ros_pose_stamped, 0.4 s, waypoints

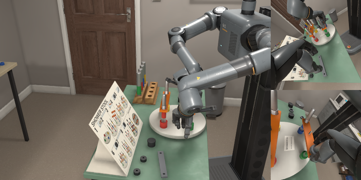R 353 119 173, 1 1 -100, -84 -54 -1, 45, tips 17 16 123, 26 77 125, 6 77 125, -13 40 67. L 480 401 232, 0 1 -100, -1 100 1, 51, tips 17 -13 124, 27 -80 125, 6 -80 124, -13 -40 67. Base. Camera 801 1314 916, -12 -88 -46, -99 15 -3
right_pose: {position: {x: 0.3528, y: 0.1194, z: 0.1730}, orientation: {x: -0.877, y: 0.480, z: -0.003, w: 0.005}}
right_gripper: {position: 0.0445}
right_thumb: {thumb_x: 0.0165, thumb_y: 0.0161, thumb_z: 0.1233}
right_index: {index_x: 0.0263, index_y: 0.0769, index_z: 0.1246}
right_middle: {middle_x: 0.0056, middle_y: 0.0774, middle_z: 0.1248}
right_ring: {ring_x: -0.0131, ring_y: 0.0402, ring_z: 0.0665}
left_pose: {position: {x: 0.4803, y: 0.4008, z: 0.2319}, orientation: {x: 0.004, y: -1.000, z: -0.004, w: 0.002}}
left_gripper: {position: 0.0506}
left_thumb: {thumb_x: 0.0167, thumb_y: -0.0131, thumb_z: 0.1235}
left_index: {index_x: 0.0266, index_y: -0.0800, index_z: 0.1246}
left_middle: {middle_x: 0.0056, middle_y: -0.0802, middle_z: 0.1245}
left_ring: {ring_x: -0.0131, ring_y: -0.0401, ring_z: 0.0668}
base: {forward: 0.0000, left: 0.0000, turn_left: 0.000}

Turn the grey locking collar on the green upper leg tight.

right_pose: {position: {x: 0.3527, y: 0.1220, z: 0.1740}, orientation: {x: -0.998, y: 0.070, z: -0.003, w: 0.000}}
right_gripper: {position: 0.0444}
right_thumb: {thumb_x: 0.0165, thumb_y: 0.0164, thumb_z: 0.1232}
right_index: {index_x: 0.0267, index_y: 0.0766, index_z: 0.1246}
right_middle: {middle_x: 0.0056, middle_y: 0.0783, middle_z: 0.1248}
right_ring: {ring_x: -0.0133, ring_y: 0.0404, ring_z: 0.0661}
left_pose: {position: {x: 0.4800, y: 0.4006, z: 0.2320}, orientation: {x: 0.004, y: -1.000, z: -0.004, w: 0.002}}
left_gripper: {position: 0.0510}
left_thumb: {thumb_x: 0.0168, thumb_y: -0.0130, thumb_z: 0.1235}
left_index: {index_x: 0.0263, index_y: -0.0800, index_z: 0.1246}
left_middle: {middle_x: 0.0056, middle_y: -0.0801, middle_z: 0.1244}
left_ring: {ring_x: -0.0133, ring_y: -0.0400, ring_z: 0.0661}
base: {forward: 0.0000, left: 0.0000, turn_left: -0.001}
